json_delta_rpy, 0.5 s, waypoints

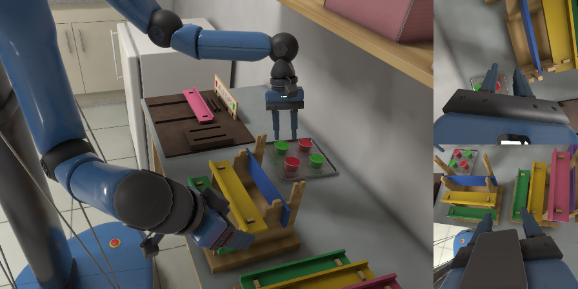R 423 -468 258, 66 29 -70, 41 -91 0, 64. L 638 -156 226, 8 -32 -94, -93 31 -19, 34. Base. Camera 300 -854 738, 17 78 -60, 98 -18 5

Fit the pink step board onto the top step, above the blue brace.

{"right": {"position": {"x": -0.3, "y": 0.2, "z": 0.2}}, "left": {"position": {"x": 30.6, "y": 115.9, "z": -29.6}, "rotation": {"roll": 17.8, "pitch": -3.2, "yaw": -34.1}, "grip": 0.47}}
